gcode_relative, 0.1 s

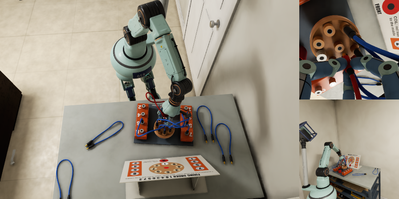R 531 -86 164, 11 -32 -94, 10 -94 33, 7, tips 0 -12 142, 10 5 142, -10 5 142. Base. Camera 906 -359 1213, -44 21 -87, 44 90 0

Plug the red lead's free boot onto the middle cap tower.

G91 G1 X0.0 Y0.0 Z0.0 A0.0 B0.0 C0.0 S31.6
